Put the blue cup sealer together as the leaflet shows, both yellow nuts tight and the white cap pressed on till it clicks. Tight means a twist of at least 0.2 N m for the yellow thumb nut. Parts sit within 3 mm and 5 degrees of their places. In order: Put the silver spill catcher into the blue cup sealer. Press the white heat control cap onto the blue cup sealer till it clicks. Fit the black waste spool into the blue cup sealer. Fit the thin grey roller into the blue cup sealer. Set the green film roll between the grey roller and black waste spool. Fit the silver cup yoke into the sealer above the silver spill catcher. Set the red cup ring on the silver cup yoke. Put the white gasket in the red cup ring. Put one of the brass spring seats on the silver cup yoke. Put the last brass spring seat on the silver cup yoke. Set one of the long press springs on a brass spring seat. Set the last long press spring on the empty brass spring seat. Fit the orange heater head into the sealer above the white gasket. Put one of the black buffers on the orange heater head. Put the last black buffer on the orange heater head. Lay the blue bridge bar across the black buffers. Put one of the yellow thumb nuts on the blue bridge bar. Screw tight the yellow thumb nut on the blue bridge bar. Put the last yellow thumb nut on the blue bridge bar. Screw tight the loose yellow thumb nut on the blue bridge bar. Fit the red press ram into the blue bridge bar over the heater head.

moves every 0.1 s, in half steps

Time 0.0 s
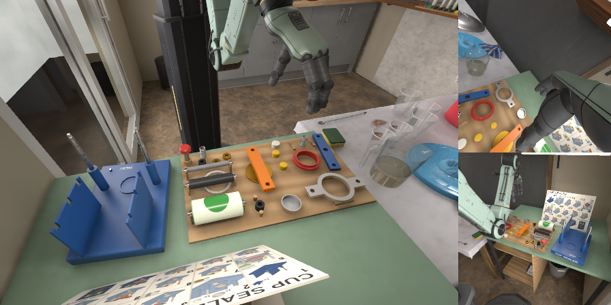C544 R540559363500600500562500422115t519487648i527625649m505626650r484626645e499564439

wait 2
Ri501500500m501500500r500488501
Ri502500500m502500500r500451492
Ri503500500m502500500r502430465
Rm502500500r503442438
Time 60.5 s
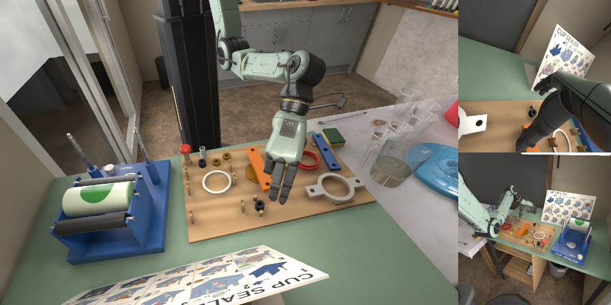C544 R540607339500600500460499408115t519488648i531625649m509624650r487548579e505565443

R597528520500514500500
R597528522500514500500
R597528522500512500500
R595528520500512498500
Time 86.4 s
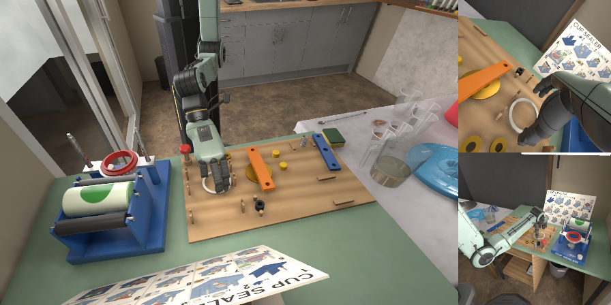C544 R491620355500600499534499406100t519496649i531616650m508616650r487548580e483573467

R500514498
R500528498
R500532498
R500528500
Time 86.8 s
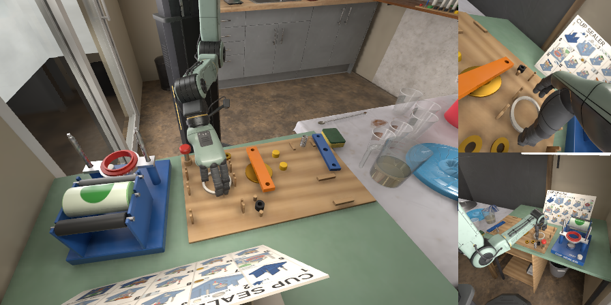C544 R491624354500600499534499406100t519496649i531616650m508616650r487548580e483573467

R500524500
R500518500
R500510500
hold
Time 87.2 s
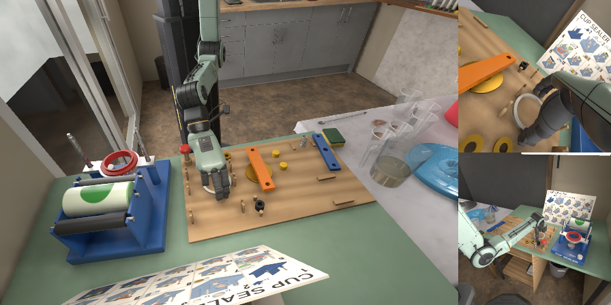C544 R491629354500600499534499406100t519496649i531616650m508615650r487548580e483573467

Rm501501500
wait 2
R500502500
R500504500i500499500m500499500
Rt500503500i500495500m500495500
R500506502
Rt500503500i500496500m500495500
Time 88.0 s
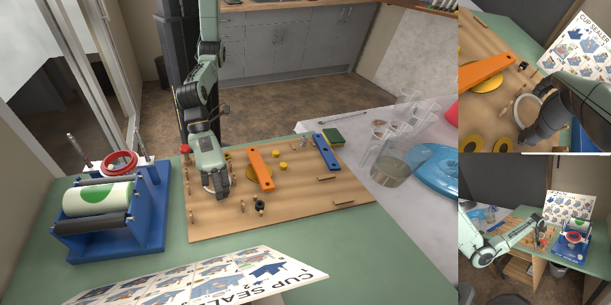C544 R491629354500600499534499406097t519497649i530612650m509614650r487548580e484573467

Rt500504500i500496500m500495500
Rt500504500i500495500m500495500
R500506500t500505500i500496500m500494501
Rt500506500i500495500
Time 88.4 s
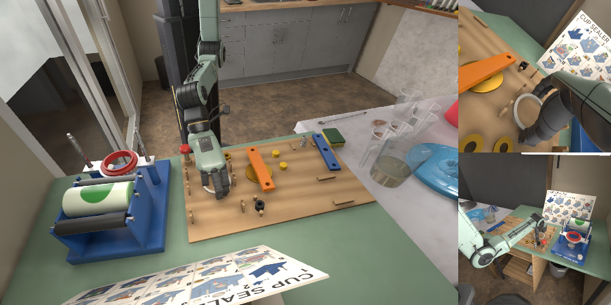C544 R491629354500600499534499406091t519499648i530607650m509611649r487548580e483573467

Ri500495500m500495500
Rt501501500i500501500m499495500
Ri500501500
R500508502m500495500
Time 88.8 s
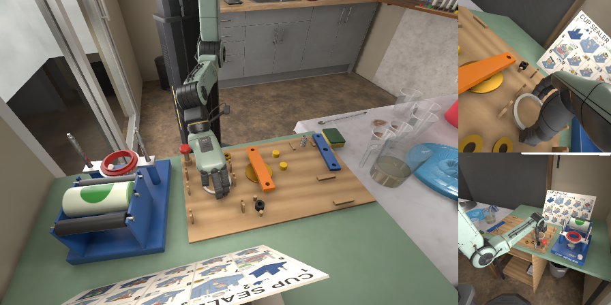C544 R491629354500600499534499406088t519500648i531607650m508607649r487548580e483573467

hold
Rm500495500
Rt500505501i500498500m500499500
R500506504t500510501i500496500m500497500r500500498
Rt501515501i500494500m500495500r500500496
Rm500494500
R500508500r500500496
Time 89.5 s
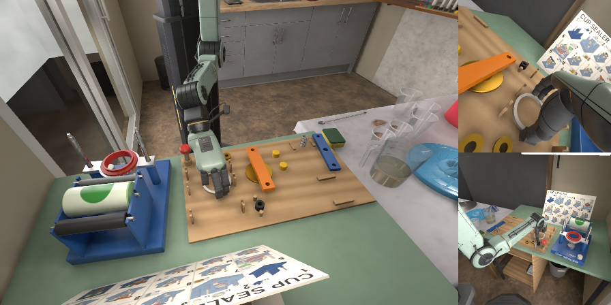C544 R490629354500600499534499406085t519502649i531606650m508606649r487548577e484573467

Rm500494500r500500497
Rr500500497
Ri499494501r500501497
hold
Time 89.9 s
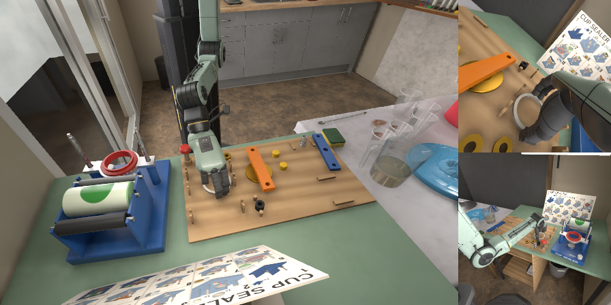C544 R490629354500600499534499406085t519502649i531606650m509605649r487549572e483573467

R500504502i499494500r500501497
R500484502
R502456500r500501497
R500422498
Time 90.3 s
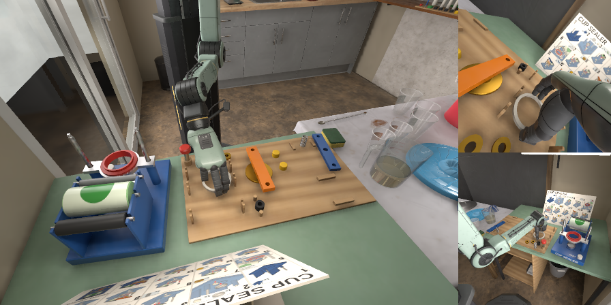C544 R490626354500600499534499406084t519502649i531606650m509605650r487550570e483573467

R498404500
R492398496r500502499
R484398489
R467406479502492500500
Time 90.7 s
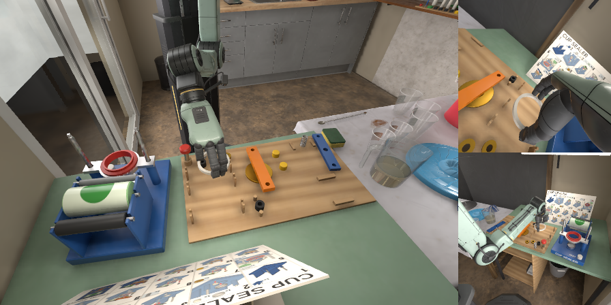C544 R489603354500600498534499406084t519502649i531606650m509605650r487552567e483573462

R449416470502482500500
R437424466502478500500
R431428463502480500500
R429428461500480500500
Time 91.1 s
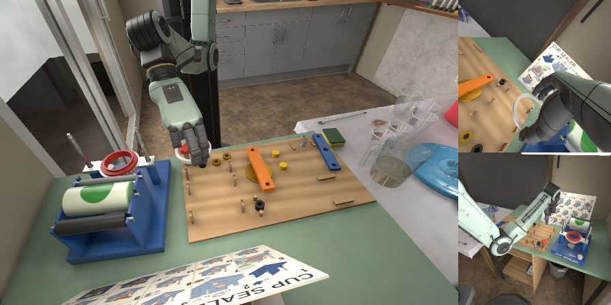C544 R476585346500600499547499412084t519502649i531606650m508605650r487552567e476568446

R429432461500480500500
R429432461502480500500
R429434461502478500500
R421446461500480500500
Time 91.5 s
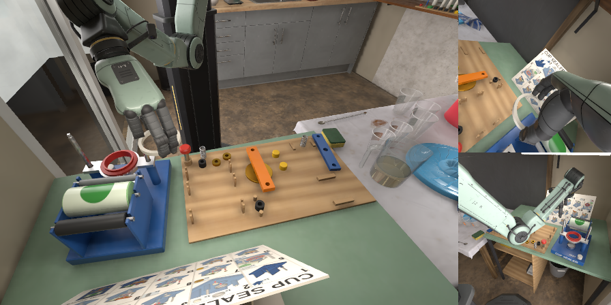C544 R460571338500600500561499421084t519502649i531606650m508605650r487552567e464557428

R413460463500482500500
R413478477500482500500
R414494499498482502500
R421510531498480502500
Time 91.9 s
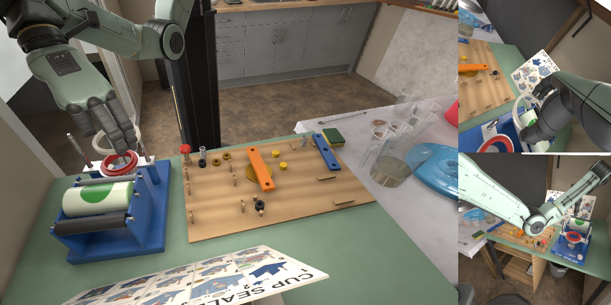C544 R441565333501600499572499431084t519502649i531606650m508605650r487552567e452546419

R432524558500480500500
R444546566500482500500
R456564558500484502500
R473582535
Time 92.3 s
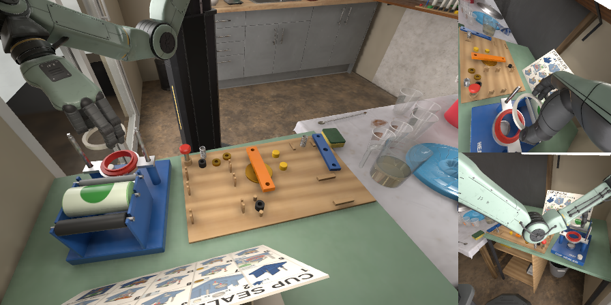C544 R429573344501600499580499441084t519502649i531606650m508605650r487552567e446549426

R487590516502498500500
R498576504
R500554502
R500526500
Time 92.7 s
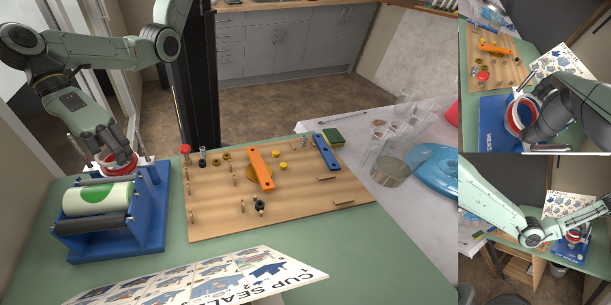C544 R426592348501600500582499443084t519502649i531606650m508605650r487552567e447552429

R500506500
hold
hold
Rt500513500i500494500
hold
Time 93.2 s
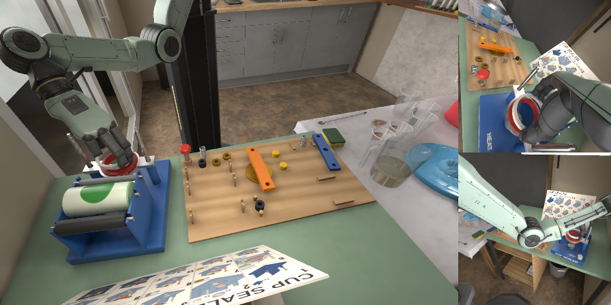C544 R426592348501600499582499443084t519502649i531606650m508605650r487552567e447552429

hold
hold
R502512502496500502500
R504522500494500506500
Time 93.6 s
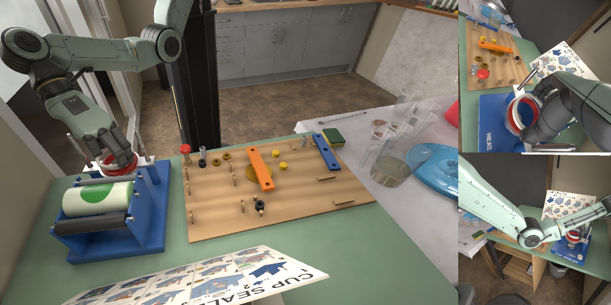C544 R426593348500600499582499443084t519503648i531606650m509605650r487552567e448553430

R504518500
R504506498
R502502500
R502502502
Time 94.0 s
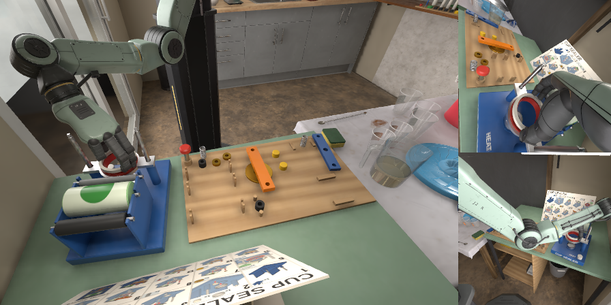C544 R427596348498600497582500443084t519503648i531606650m509605650r487552567e449554431

R500502504
R498500502
R498500500
R498500498
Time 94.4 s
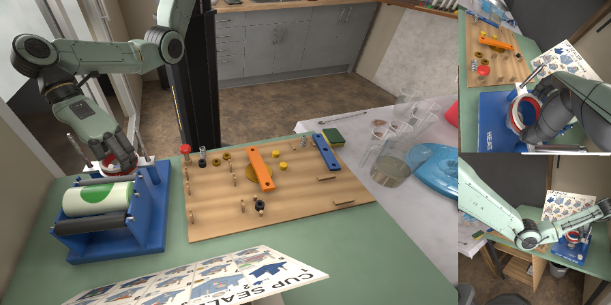C544 R427596348498600497582500443084t519503648i531606650m509605650r487552567e449554432

hold
R500502498
R502504500
R502504502
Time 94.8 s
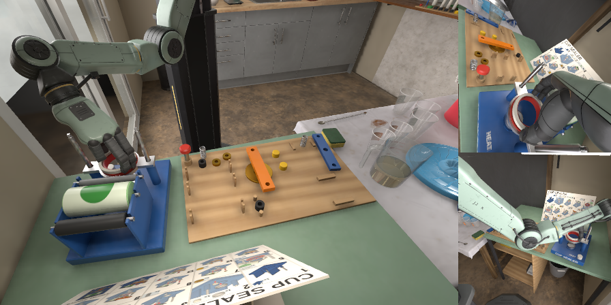C544 R427597348498600497582500443084t519503648i531606650m509605650r487552567e449554431

hold
hold
hold
R500502500t500506501i500497501m500497500
Rt501500500i500499500m500499500
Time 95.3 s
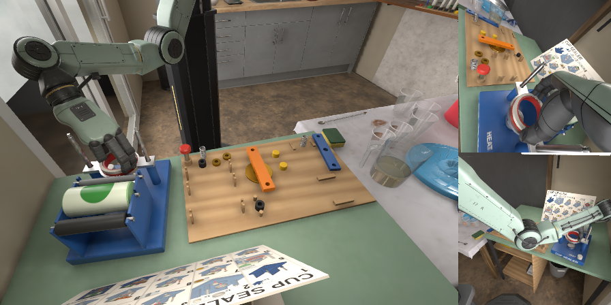C544 R427597348498600497582500443085t519502648i531607650m509606650r487552567e449554432

Rt500499500i500501500m500501500
hold
Rt499500500i500501500m500502500
Rt500499500i500502500
Rt500496500i500505500m500505500r500500501
Rt500495500i500507500m500508500r500498505
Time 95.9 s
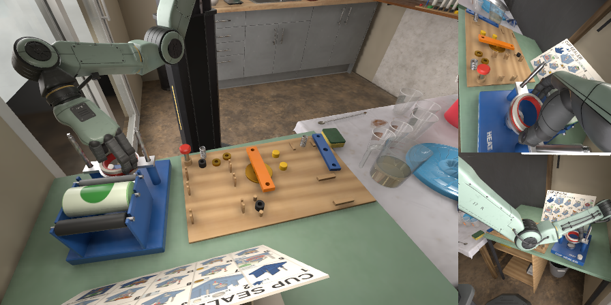C544 R427597348498600497582500443091t519499648i531610650m509609650r487552567e449554432

Rt500497500r500499506
Rt501500500r500499506
R500496500r500499506
R500480500r500498505
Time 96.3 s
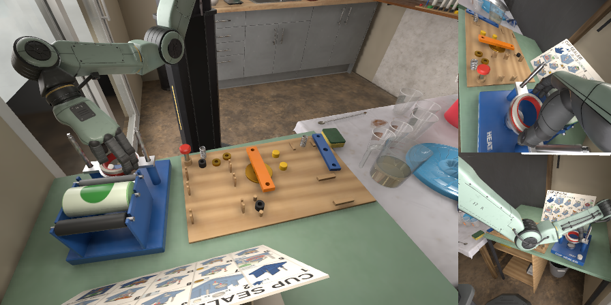C544 R427597348498600497582500443099t520497648i531615650m509615650r487550576e449554432

R500458500r500498504
R500436500
R500420500
R500414500r500500501
